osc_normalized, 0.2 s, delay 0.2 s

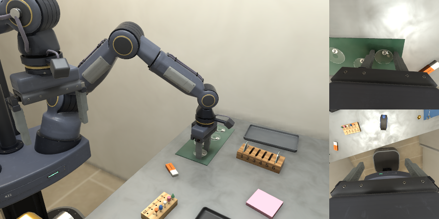R 445 8 304, 0 0 -100, 0 -100 0, 110. L 478 493 16, -1 1 -100, 14 -99 -1, 49. Camera 924 -166 562, -63 65 -43, 72 70 0

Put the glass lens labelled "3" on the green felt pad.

[0.000, 0.000, 0.000, 0.000, 0.000, 0.000, -1.00, 0.000, 0.001, 0.028, 0.000, 0.000, 0.000, -0.17]
